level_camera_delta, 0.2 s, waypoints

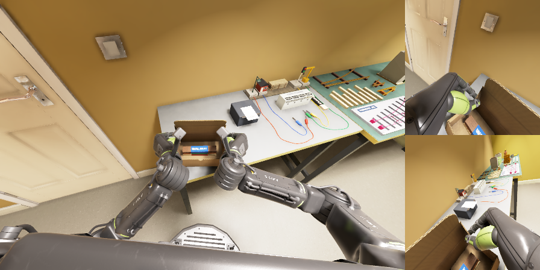R 89 469 359, -36 57 74, 90 1 43, 0, tips 17 36 125, 18 51 126, 7 45 63, -10 43 55, -22 42 51. L -101 465 354, 33 57 75, 91 1 -41, 0, tips 19 -38 125, 19 -54 126, 6 -45 63, -10 -43 56, -22 -42 51. Base. Head 5 52. Camera 618, 0 79 61, 100 0 0

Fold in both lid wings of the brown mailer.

R496525484504498503501t498519493i502482492m500499500r500500500l500500500 L504523484504503497500t497483494i500519492m500500500r500500500l500500500 B500500500 E498500
